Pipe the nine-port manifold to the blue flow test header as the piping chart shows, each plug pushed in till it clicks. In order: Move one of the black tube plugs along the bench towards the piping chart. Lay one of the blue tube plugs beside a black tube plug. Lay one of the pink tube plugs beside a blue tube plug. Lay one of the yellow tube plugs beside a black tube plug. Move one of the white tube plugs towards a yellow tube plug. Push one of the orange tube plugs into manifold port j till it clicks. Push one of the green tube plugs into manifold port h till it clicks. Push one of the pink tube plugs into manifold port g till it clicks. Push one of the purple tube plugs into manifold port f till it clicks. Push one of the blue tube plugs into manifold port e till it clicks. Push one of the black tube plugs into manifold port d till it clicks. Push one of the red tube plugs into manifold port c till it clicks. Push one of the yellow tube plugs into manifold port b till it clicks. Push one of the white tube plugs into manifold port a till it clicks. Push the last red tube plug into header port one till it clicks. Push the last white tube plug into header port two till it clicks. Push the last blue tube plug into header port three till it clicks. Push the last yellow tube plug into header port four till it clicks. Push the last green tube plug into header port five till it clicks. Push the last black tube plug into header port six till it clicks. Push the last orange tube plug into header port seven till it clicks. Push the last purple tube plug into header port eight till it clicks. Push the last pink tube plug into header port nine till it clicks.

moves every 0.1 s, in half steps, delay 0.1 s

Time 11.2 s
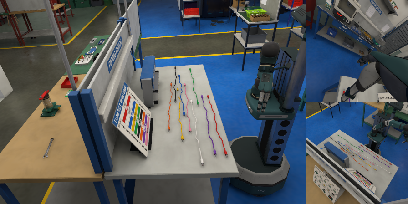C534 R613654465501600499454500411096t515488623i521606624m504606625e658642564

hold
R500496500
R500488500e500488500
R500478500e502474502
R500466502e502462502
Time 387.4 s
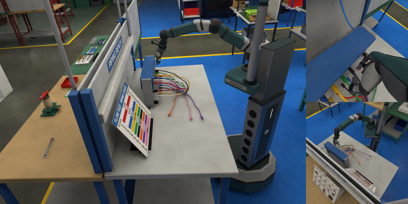C534 R493684652485582444478552583016t517526607i517569607m507545568e596612639

R499498400509466517500i500499500m500499505
R503498400509466517500m500499504
R507498400509468517500
R509500400507468516500
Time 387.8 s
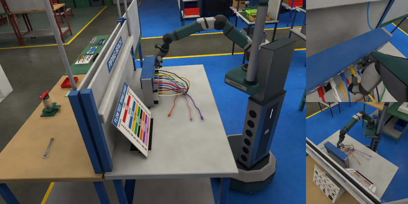C534 R493684631488584446453543577016t517525607i517569607m507544574e601605630

R511500400507468518500
R515500401507468518500
R519500401507468518500
R523498401507468518500
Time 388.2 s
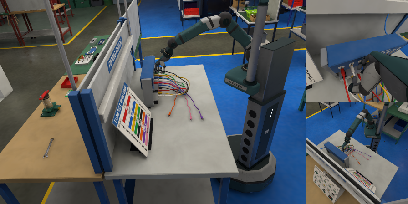C534 R496684611489585449431531566016t517525607i517569607m507544574e606600623

R527500402507468518500
R530502402507468518500
R532506402507468518500
R532518404507470520500
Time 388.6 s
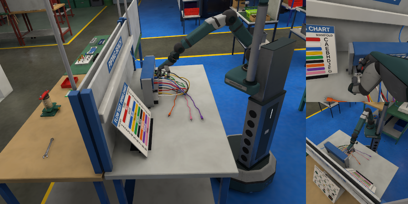C534 R502685591489587452415517549016t517525607i517569607m507544574e612596617

R532534408507470520500
R531556418507474518500
R529576430505478514500
R523594449503484510500
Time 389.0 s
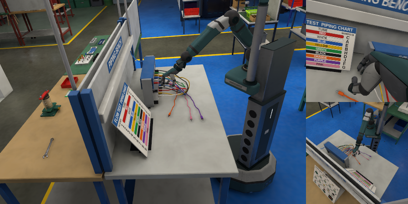C534 R508696575487588453405503532016t517525607i517569607m507544574e611597611

R514604469502490506500
R507610484
R504608494
R502596498
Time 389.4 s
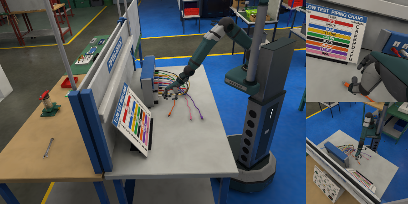C534 R510718570487588454404500527016t517525607i517569607m507544574e601607607

R502580500
R500562500
R500544502
R500522502
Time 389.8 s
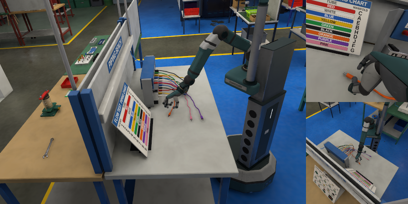C534 R510732570487588454404500528016t517525607i517568607m507544574e595616605

R500506502
hold
hold
R495512490500498500500t500502499i500498499
R489522481t501507498i501494498m500500498
